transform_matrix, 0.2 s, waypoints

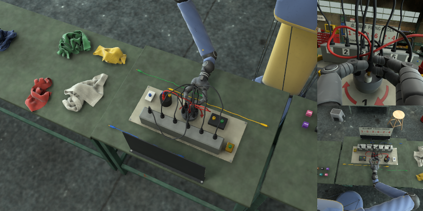R 712 -403 965, 99 9 -5, 9 -99 5, 7, tips 0 -15 157, 15 14 160, -15 14 160. Base. Camera 1499 11 2623, -36 -31 -88, -50 86 -9
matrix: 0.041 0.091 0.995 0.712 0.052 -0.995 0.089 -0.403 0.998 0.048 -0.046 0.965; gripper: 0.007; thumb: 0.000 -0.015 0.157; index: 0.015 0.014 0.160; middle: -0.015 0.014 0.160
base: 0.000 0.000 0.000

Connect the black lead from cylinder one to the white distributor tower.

matrix: 0.040 0.091 0.995 0.712 0.052 -0.995 0.089 -0.402 0.998 0.048 -0.045 0.963; gripper: 0.000; thumb: 0.000 -0.008 0.153; index: 0.015 0.007 0.156; middle: -0.015 0.007 0.157
